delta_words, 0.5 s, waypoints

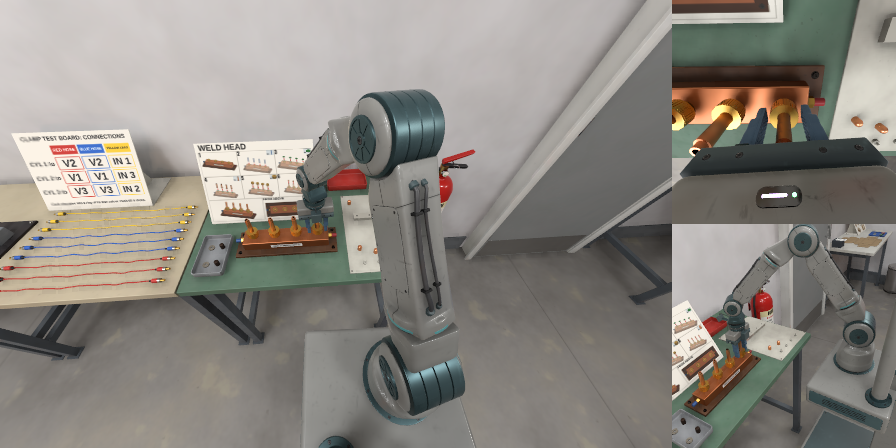R -65 605 497, 0 100 0, 99 0 15, 46. Base. Head -2 50. Camera 678, 0 76 65, 100 0 0

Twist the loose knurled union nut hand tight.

R right 0 cw 54 close 46 B500500500 E501500
